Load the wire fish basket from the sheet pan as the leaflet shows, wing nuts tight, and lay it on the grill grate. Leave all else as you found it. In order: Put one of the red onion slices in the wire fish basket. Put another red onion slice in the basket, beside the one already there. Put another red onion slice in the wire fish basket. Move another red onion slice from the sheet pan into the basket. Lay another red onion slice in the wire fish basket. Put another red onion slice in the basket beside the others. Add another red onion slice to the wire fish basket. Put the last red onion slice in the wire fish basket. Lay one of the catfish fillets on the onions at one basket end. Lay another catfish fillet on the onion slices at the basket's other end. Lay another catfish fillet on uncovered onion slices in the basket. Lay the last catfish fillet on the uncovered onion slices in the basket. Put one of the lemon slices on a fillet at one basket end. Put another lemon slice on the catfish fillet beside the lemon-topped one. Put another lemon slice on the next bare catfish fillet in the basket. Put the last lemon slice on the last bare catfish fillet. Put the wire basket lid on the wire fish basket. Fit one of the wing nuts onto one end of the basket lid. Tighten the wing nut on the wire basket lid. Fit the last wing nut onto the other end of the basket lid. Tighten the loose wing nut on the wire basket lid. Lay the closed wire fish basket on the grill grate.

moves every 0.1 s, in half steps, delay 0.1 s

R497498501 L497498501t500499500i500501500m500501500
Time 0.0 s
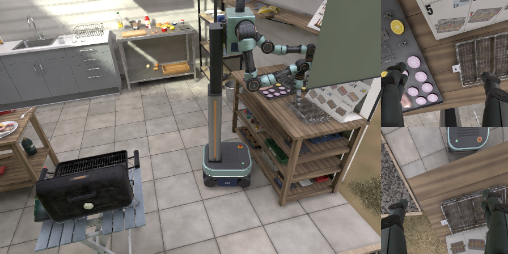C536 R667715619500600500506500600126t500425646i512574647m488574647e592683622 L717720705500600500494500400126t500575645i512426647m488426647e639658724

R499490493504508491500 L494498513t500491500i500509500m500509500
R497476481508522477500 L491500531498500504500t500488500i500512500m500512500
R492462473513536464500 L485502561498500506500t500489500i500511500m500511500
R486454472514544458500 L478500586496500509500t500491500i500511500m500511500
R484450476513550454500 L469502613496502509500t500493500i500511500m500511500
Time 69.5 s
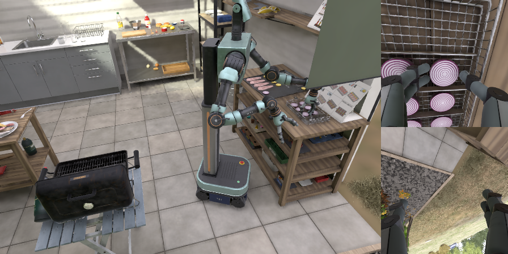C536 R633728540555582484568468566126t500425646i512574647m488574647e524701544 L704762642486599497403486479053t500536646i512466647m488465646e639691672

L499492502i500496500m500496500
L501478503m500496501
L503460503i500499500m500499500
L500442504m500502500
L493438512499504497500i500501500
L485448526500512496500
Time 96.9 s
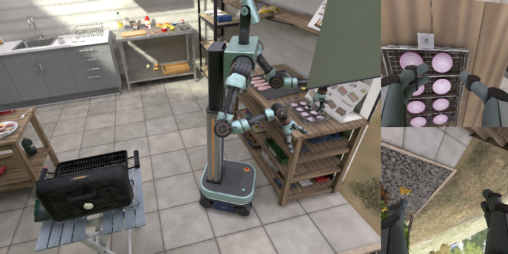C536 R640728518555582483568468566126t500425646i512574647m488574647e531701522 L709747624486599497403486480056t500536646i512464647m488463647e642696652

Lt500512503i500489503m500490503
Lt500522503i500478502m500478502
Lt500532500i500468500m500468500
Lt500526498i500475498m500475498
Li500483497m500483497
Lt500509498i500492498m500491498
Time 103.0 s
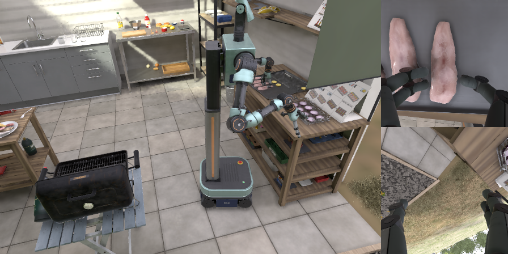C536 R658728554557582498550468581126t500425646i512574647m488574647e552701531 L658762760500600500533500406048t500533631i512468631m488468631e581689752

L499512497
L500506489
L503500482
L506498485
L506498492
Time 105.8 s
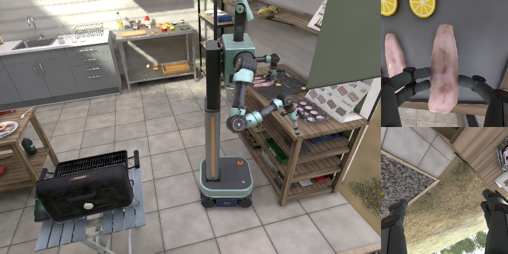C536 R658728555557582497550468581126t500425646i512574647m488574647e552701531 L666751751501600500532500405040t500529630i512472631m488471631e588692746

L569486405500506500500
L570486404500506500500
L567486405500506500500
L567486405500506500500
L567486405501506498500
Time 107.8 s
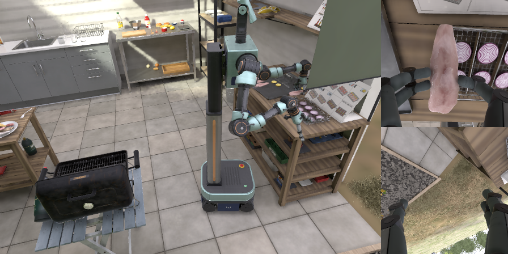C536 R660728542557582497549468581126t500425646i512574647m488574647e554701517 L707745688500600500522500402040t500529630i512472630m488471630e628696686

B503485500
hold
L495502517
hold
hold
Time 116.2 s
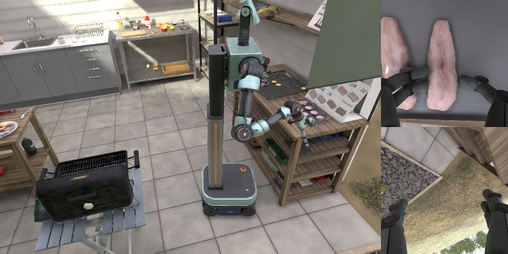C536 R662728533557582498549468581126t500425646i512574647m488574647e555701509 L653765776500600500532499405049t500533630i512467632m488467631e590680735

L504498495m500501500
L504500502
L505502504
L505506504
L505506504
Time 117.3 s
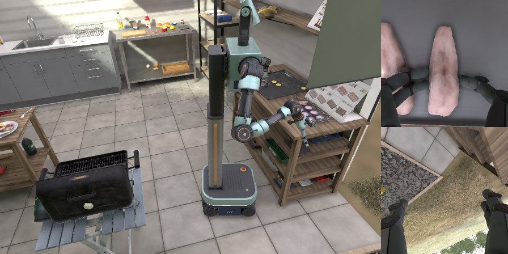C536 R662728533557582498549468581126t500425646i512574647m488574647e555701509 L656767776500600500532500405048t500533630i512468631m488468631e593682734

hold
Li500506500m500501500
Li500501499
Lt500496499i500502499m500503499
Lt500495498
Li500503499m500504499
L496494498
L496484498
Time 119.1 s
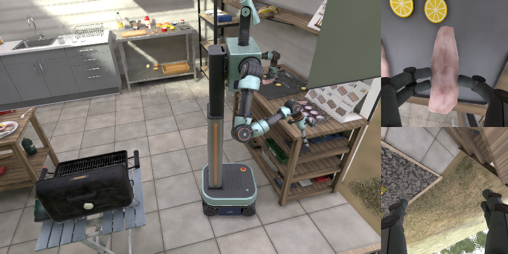C536 R662728533557582498549468581126t500425646i512574647m488574647e556701509 L669746752501600500542500409039t500529630i512473630m488472630e590679737

L516488468
L506494485
L500496496
hold
hold
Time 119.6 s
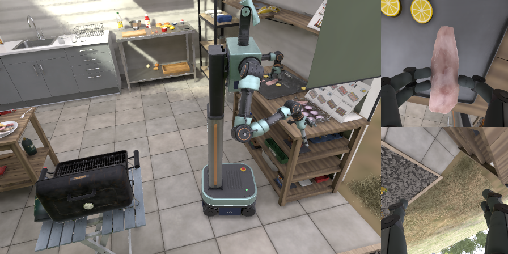C536 R662728533557582498549468581126t500425646i512574647m488574647e555701509 L672745747501600500545500410039t500529630i512473630m488472630e593683733

B501498499
B503491496
B507480491
B511469487
B515459483
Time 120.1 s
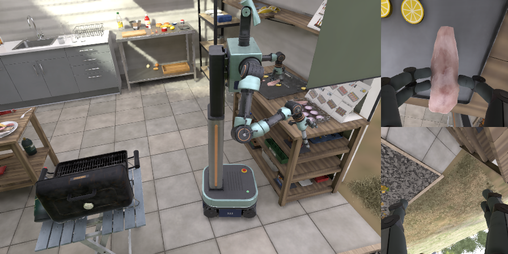C536 R662727527557582496551468580126t500425646i512574647m488574647e555701505 L675745741501600499543499410039t500529630i512473630m488472630e596682729

B518450479
B520443475
B521438472
B522434471
B522434471
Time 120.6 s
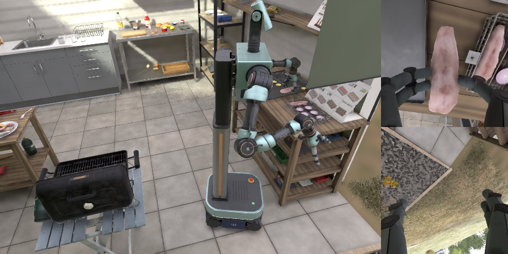C536 R663728494557582492557468576126t500425646i512574647m488574647e555701479 L692745706501600500536499407039t500529630i512473630m488472630e612682699

B523433471
B523434471
B522437472
B519444475
B517451479
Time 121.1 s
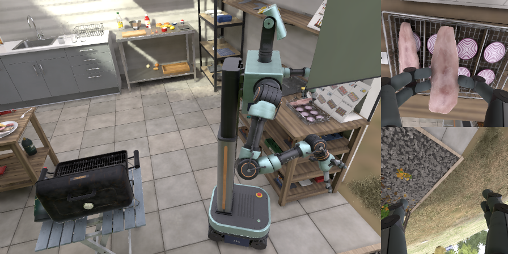C536 R659728445556582486565468569126t500425646i512574647m488574647e550701446 L712745653500600500526500403039t500529630i512473630m488472630e630682659

B514460483
B511469486
B507479490
B504490496
hold
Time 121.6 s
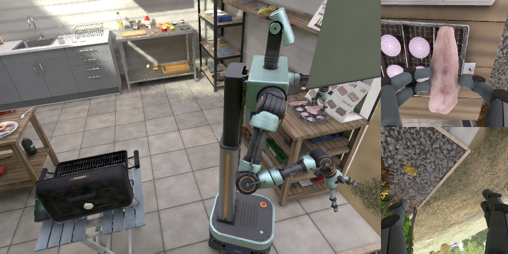C536 R655728423555582484568468566126t500425646i512574647m488574647e546701427 L718744628501600500521500402039t500529630i512473630m488472630e638682636

hold
Lt500494497i500503500m500504499
hold
hold
L497504497492500499500
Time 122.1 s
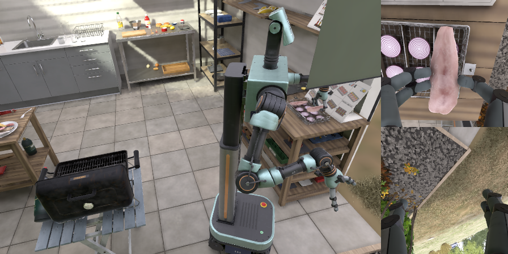C536 R655728424555582483568468566126t500425646i512574647m488574647e546701427 L718745628501600500521500402039t500529630i512473631m488472631e639682635

L496516498482498497500
L497526501472498494500
L498532499466496494500
L498534499464496493500
L497534497466496494500
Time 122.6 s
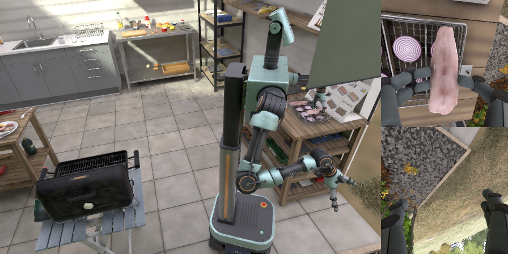C536 R655728423555582483568468566126t500425646i512574647m488574647e546701427 L718751627504598479522479405039t500529630i512472631m488471631e637681636

L497536497478498495500
L499538497
L498534499
L498526499
L498512499
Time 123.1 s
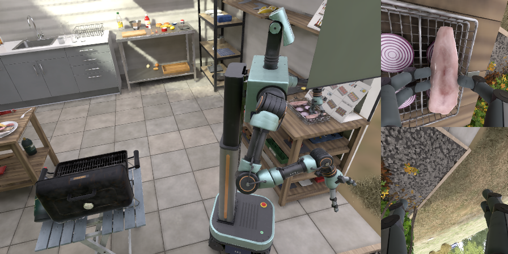C536 R655728423555582483568468566126t500425646i512574647m488574647e546701427 L719760627507594467523466409039t500529630i512472631m488471631e639684633

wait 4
L497498501
hold
hold
hold
Lt500497499i500502500m500502500
Lt500499500i500501500m500501500
Lt500502500i500498500m500498500
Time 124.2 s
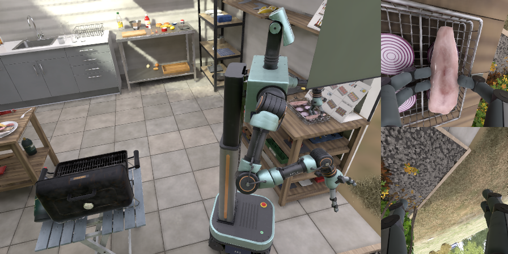C536 R655728423555582483568468566126t500425646i512574647m488574647e546701427 L718762627507594467523466409039t500529630i512473631m488471631e639685632

Lt500503500i500497500m500497500
Lt500504500i500496500m500496501
Lt500503500
Li500496500m500496501
Lm500496501
L498492504i500497500
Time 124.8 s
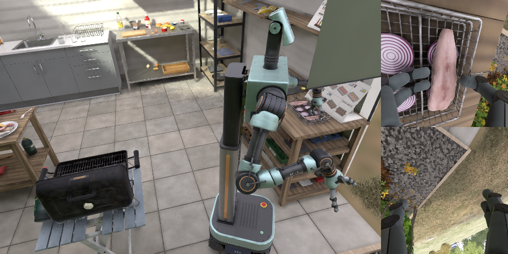C536 R655728423555582483568468566126t500425646i512574647m488574647e546701427 L718761627507594467523466409046t500533630i512470631m488469631e639685632

L497480507m500496502
L496460509m500498501
L496442509i500501500m500501499
L494438515504504500500i500501500m500502498
L492446525511508500500
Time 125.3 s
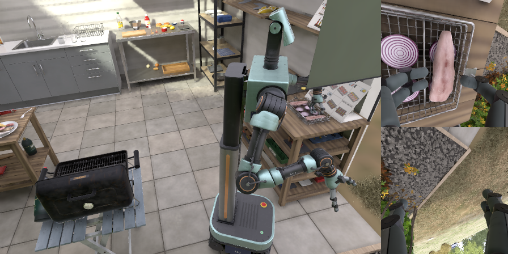C536 R655728423555582483568468566126t500425646i512574647m488574647e547701427 L718755629507594467523467409050t500533630i512467631m488466632e637681636

L486462538519512502500
L483476549526514505500
L481484555531516504500
L481486555529516504500
L483488549527516503500
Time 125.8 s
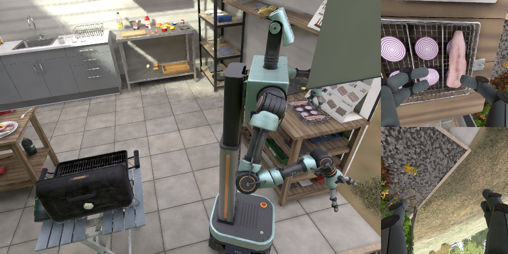C536 R655728423555582483568468566126t500425646i512574647m488574647e547701427 L716746638503598481515481403048t500533630i512468631m488468631e636674642

L485490539523512503500
L490492524515508500500
L493496510
L497498503
hold
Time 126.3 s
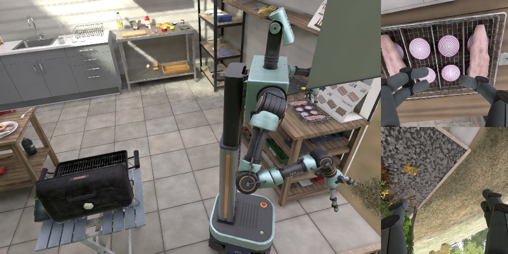C536 R655728423555582483568468566126t500425646i512574647m488574647e547701427 L712745648500600500505500400048t500533630i512468631m488468631e634670645

hold
B499502501
B497508503
B494516505
B490525508
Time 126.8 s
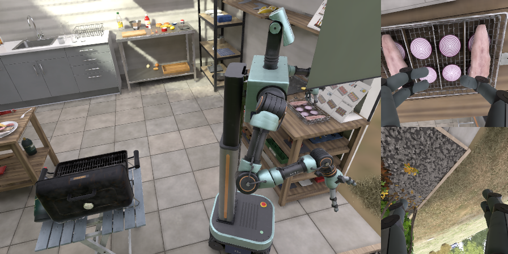C536 R655728424555582484568468566126t500425646i512574647m488574647e547701428 L712745649500600500505500400048t500533630i512468631m488468631e634670646

B486533511
B483541514
B480547516
B478552518
B475558520
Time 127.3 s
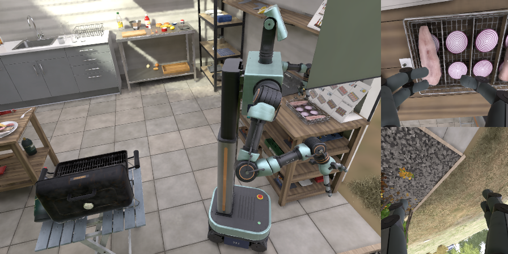C536 R657728447556582486565468569126t500425646i512574647m488574647e549701446 L704744674500600500509500400048t500533630i512468631m488468631e626670668

B473563522
B472565522
B471567523
B471568524
B471568524
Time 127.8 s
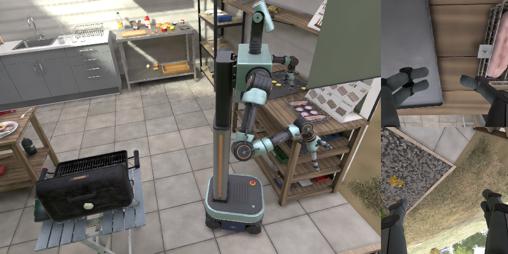C536 R659728488556582490560468574126t500425646i512574647m488574647e550701478 L688745718500600500517500401048t500533630i512468631m488468631e611670706

B471568523
B473564521
B474560521
B476556520
B478551518
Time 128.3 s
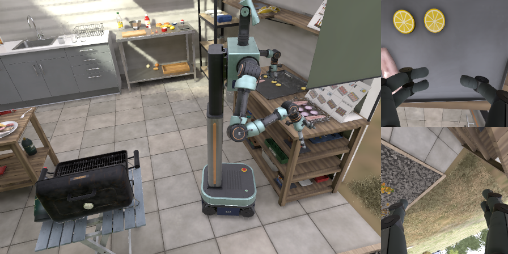C536 R656727532557582494553468578126t500425646i512574647m488574647e549701513 L668745764500600500525500403048t500533630i512468631m488468631e592670744

B482544515
B485537513
B488530510
B491521507
B495512504
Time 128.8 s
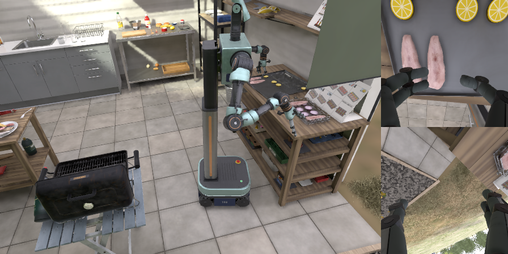C536 R654728558557582497550468581126t500425646i512574647m488574647e548701535 L653745790500600500529500404048t500533630i512468631m488468631e577670768

hold
hold
hold
L498498499
hold
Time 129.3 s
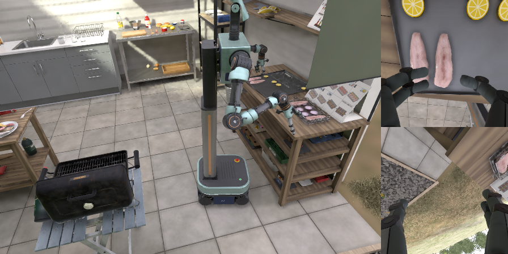C536 R653728562557582498549468581126t500425646i512574647m488574647e547701538 L650744794500600500530500405048t500533630i512468631m488468631e575670771

L497498501500500500500
hold
hold
L493514495i500500501m500500501
L487534494
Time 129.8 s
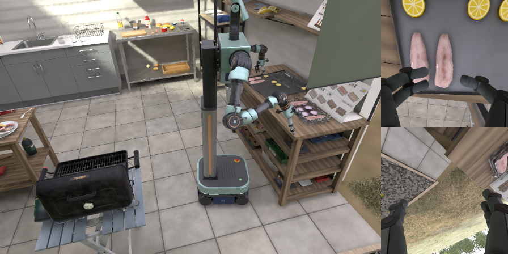C536 R653728563557582498549468581126t500425646i512574647m488574647e547701538 L650745795500600500530500405048t500533630i512468631m488468631e576670771

L482560492
L483572495
L487564494
L495546496
L499530497
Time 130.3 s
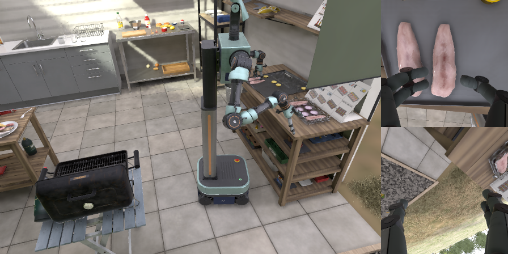C536 R653728563557582498549468581126t500425646i512574647m488574647e547701538 L647759794500600500530500405049t500533630i512468632m488468632e575679766

L498522499
L498514499
L500512496
L501506487
L503500482
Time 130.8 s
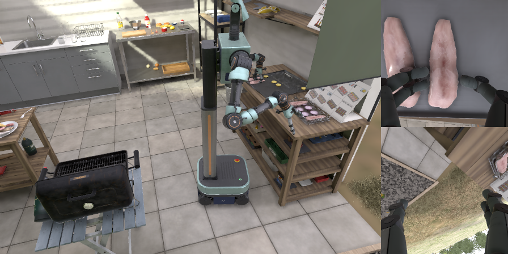C536 R653728563557582498549468581126t500425646i512574647m488574647e547701538 L647765793500600500530500405049t500533630i512468632m488468632e577683763

L504498485
L503500493
L504500500
L504500502
L505504504
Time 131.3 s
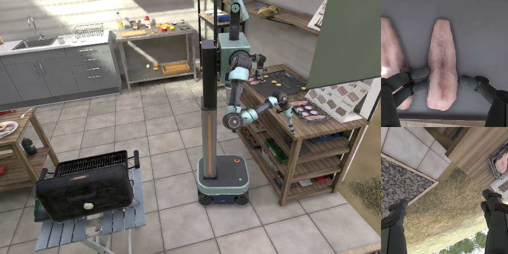C536 R653728563557582498549468581126t500425646i512574647m488574647e547701538 L648766791500600500530500405049t500533630i512468632m488467632e578684762

L505508504
hold
hold
L498500499
hold
Lt500496499i500504499m500504499
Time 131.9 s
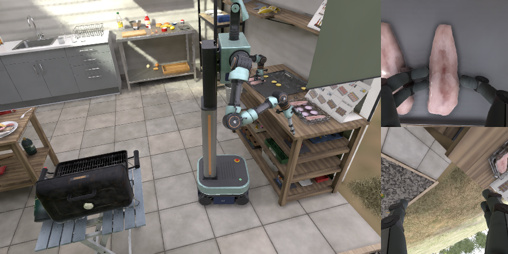C536 R653728563557582498549468581126t500425646i512574647m488574647e547701538 L650767792500600500530500405048t500533630i512468631m488468631e580685761

Lm500505499
Li500504499
Lt500498500i500505500m500501500
Li500505500
Lt500498500i500501500m500501500
Lt500496499i500501499m500503499
Lt500495499
L498496499i500502499
L497486501
L497472501i500503499
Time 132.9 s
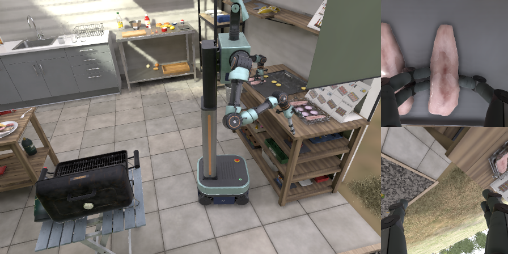C536 R653728563557582498549468581126t500425646i512574647m488574647e547701538 L650767792500600500530500405041t500530629i512472631m488470631e580685761

L498450499m500504499
L502432494t500495498i500504499
L515424470500494500500m500505499
L530426441500486500500t500494498i500505499
L541442420500480500500
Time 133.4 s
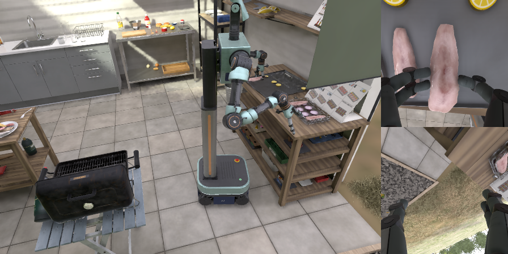C536 R653728563557582498549468581126t500425646i512574647m488574647e547701538 L651754790500600500532500405040t500529630i512472631m488471631e577679766

L544458417499480502500
L537474429497484501500
L523482451500490500500
L508490475500494500500
hold
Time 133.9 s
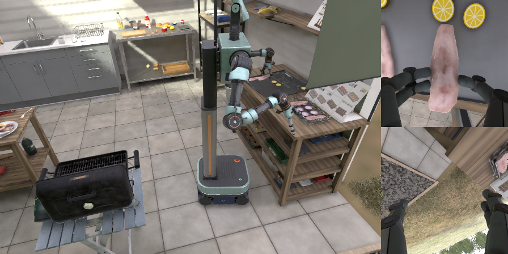C536 R653728563557582498549468581126t500425646i512574647m488574647e547701538 L661745772500600500545500411040t500529630i512473631m488471631e582684762

hold
hold
hold
hold
L499498497
L499498497
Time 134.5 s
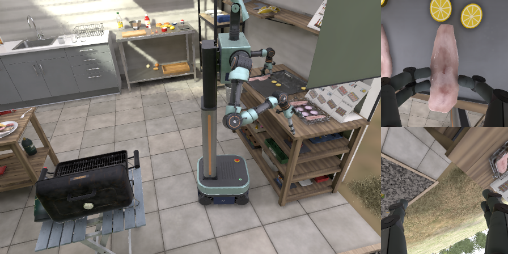C536 R653728563557582498549468581126t500425646i512574647m488574647e547701538 L661745772500600500546500411040t500529630i512473631m488471631e582684761

hold
hold
B501497499
B504490495
B509479489
B514468483
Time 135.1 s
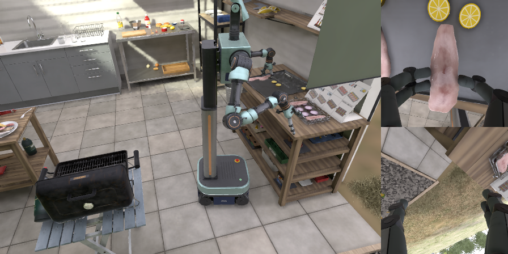C536 R653728562557582498549468581126t500425646i512574647m488574647e547701537 L661745771500600500546500411040t500529630i512473631m488471631e583684759

B518458478
B521450474
B524443471
B526437468
B526435467
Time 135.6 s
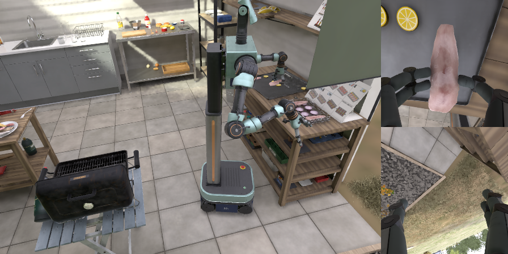C536 R655728530557582493555468577126t500425646i512574647m488574647e547701514 L680745738500600500538500408040t500529630i512473631m488471631e601684734

B526436466
B525438467
B524441469
B522447473
B519455477
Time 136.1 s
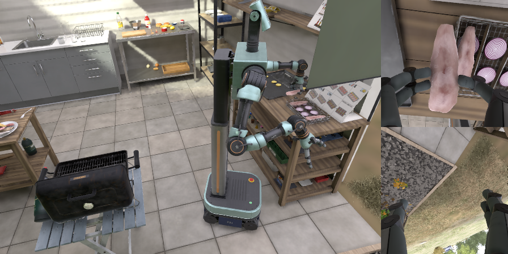C536 R652728485556582487564468570126t500425646i512574647m488574647e543701483 L702745688500600500527500404040t500529630i512473631m488471631e622684694

B515465482
B511475486
B506486492
hold
L498500506498500499500
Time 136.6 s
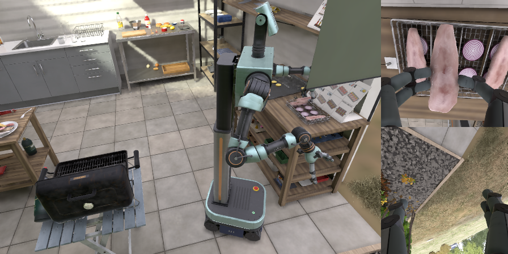C536 R649728462555582484568467566126t500425646i512574647m488574647e540701466 L711744661500600501521501402040t500529630i512473631m488471631e632684673

hold
hold
hold
hold
hold
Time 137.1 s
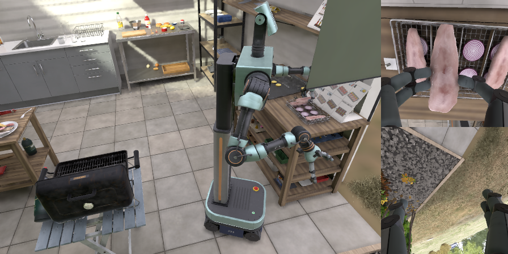C536 R649728463555582483568468566126t500425646i512574647m488574647e540701466 L711745662500600500521500402040t500529630i512473631m488471631e632684673

L497498501
hold
hold
L498514499
L498532499500498500500
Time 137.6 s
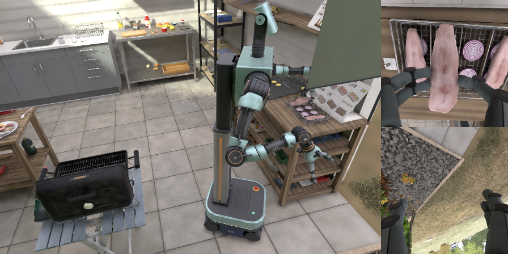C536 R649728463555582483568468566126t500425646i512574647m488574647e540701466 L711745662500600500521500402040t500529630i512473631m488471631e632684673

L496552500500496500500
L497562503
L497560501501498498500t500494496i500503499
L498546499
L498534499
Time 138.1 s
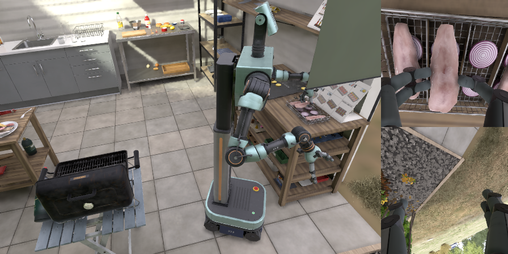C536 R649728463555582483568468566126t500425646i512574647m488574647e540701466 L711758663500600500523500403040t500529630i512473631m488471631e632690667

L498524499
hold
L497502501
L497498501
hold
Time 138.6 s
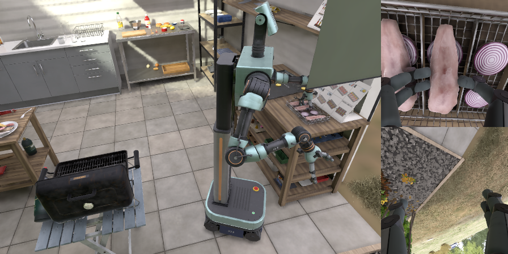C536 R649728463555582483568468566126t500425646i512574647m488574647e540701466 L711764662500600500524500403040t500529629i512472631m488471631e632692665

Lt500495498m500504499
Lt500498500i500501500m500501500
Lt500501500i500499500m500499500
Lt500502500i500498500m500498500
Lt500504500i500496500m500497501
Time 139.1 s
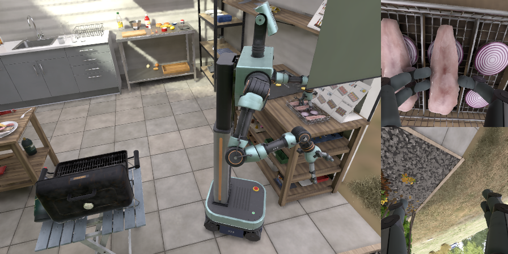C536 R649728463555582483568468566126t500425646i512574647m488574647e540701466 L710764663500600500524500403041t500529629i512472631m488470631e632692665

Lt500503500m500497501
Lm500499500
Lt500501500
L498496499m500500499
L498484499m500500499
L497468501
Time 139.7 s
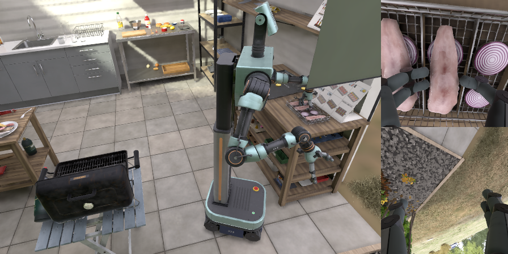C536 R649728463555582483568468566126t500425646i512574647m488574647e540701466 L710764662500600500524500403047t500533629i512468631m488468631e632692665

L497446501
L496428505
L492430525500508500500
L486444548499518502500
L480462567499526502500
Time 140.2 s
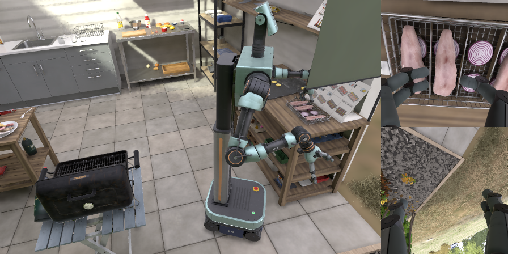C536 R649728463555582483568468566126t500425646i512574647m488574647e540701466 L710752663501600500523500403048t500533629i512468631m488468631e630686672

L478476576500530500500
L479486565500526500500
L485490546500518500500
L492494523
L497496507
